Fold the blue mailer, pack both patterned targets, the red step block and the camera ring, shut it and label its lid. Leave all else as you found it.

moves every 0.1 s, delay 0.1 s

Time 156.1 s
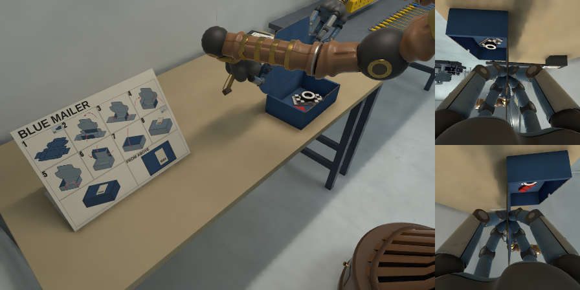C543 R589640553446565447512443419006t500487679i513500679m501513679r488500679e695576511 L531640494555564554419558514005t500512678i512499678m501488678r489500678e584579406

Ri467499475m499464473r534501473 Lr532499475
hold
Rr533501474
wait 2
R504498496500507500500 L504498496499491500500
R506498493500514499500 L508498494499483501500
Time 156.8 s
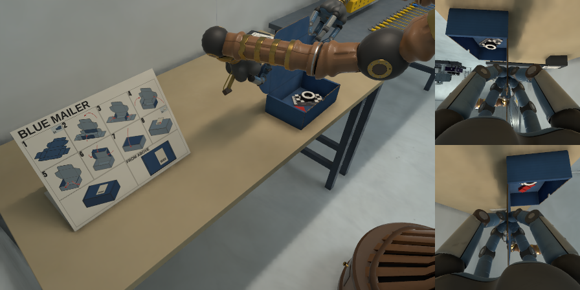C543 R589640553446565446512443419003t500489678i511501677m501511678r490499678e695576511 L531640494555564554419558514003t500511678i511499678m501489678r490501677e584580406

R508498490500519499500 L513498491500478501500
R507498488501522500500 L514498492500475501500
R507499487501525500500 L515499493500472500500
R505499484501529500500m498466474 L516499495500470500500i466502474m498532475
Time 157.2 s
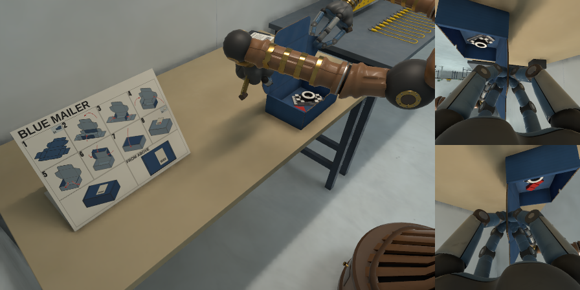C543 R591640550435566463489444418003t500489678i511500677m501511678r490499678e706592496 L535640491535566566418556487003t500511678i511500678m501489678r490501677e604595396

R503500482501532499500 L518499497500468501500
R500499480501533499500 L518499498500467501500
R498498480501532500500 L519499500500467501500
R497499481501530500500 L517499503500469501500
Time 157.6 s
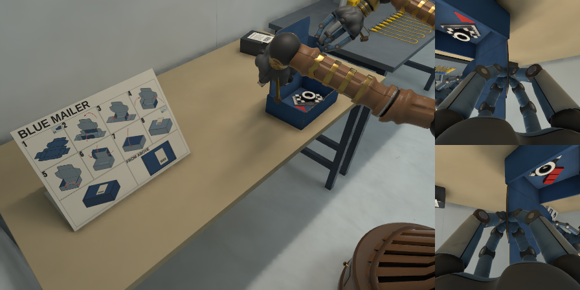C543 R593639545427568497452446431003t500489678i511500677m501511678r490499678e716605471 L540640490500568573432554450003t500511678i511500678m501489677r490501677e626607380

R495499484501529500500 L516499505500471501500
R493499485502528500500 L515499507500473501500
R492499485502527499500 L515499508500473501500
R492500484502526500500i468498476m497466475r533502474 L515500508501474502500
